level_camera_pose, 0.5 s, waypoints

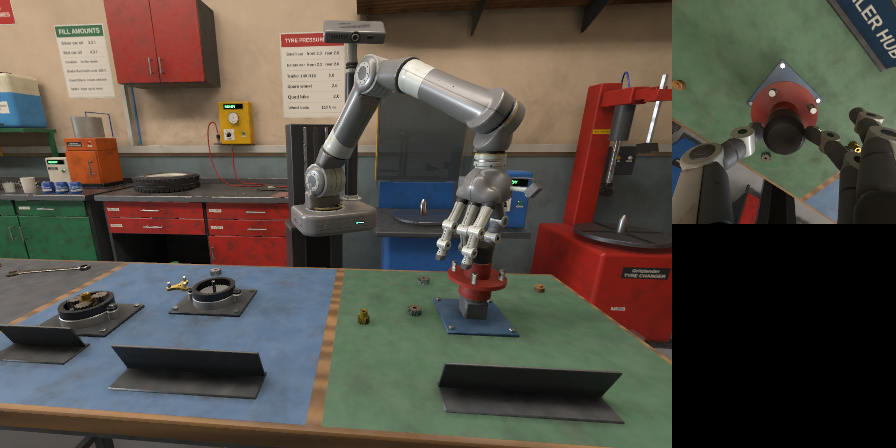R 320 234 657, 1 100 -1, -83 0 -56, 54, tips 0 -39 176, 30 94 176, 0 38 178, -30 95 177. Base. Camera 1261, 0 26 96, 100 1 0
R580558414501600499417500444054t500500500i500500500m500500500r500500500 B500500500

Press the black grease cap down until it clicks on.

R580550414500600500417500444064t500495500i500526484m500505500r500525485
